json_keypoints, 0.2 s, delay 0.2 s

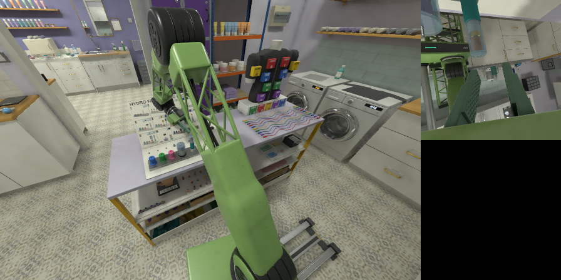R 672 98 1022, -64 -56 -53, 67 -75 -1, 35. Base. Head -16 40. Camera 22 172 1495, 74 -21 -64, -27 -96 0
{"arm": {"points": [748.8, 164.5, 1086.1, 654.1, 118.2, 1022.5, 690.8, 77.1, 1021.7]}, "base": [0.0, 0.0, 0.000], "head": [-0.273, 0.697]}

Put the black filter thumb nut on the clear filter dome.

{"arm": {"points": [772.5, 111.1, 1085.1, 706.0, 58.8, 994.6, 759.7, 28.0, 994.0]}, "base": [0.0, -0.1, 0.000], "head": [-0.274, 0.697]}
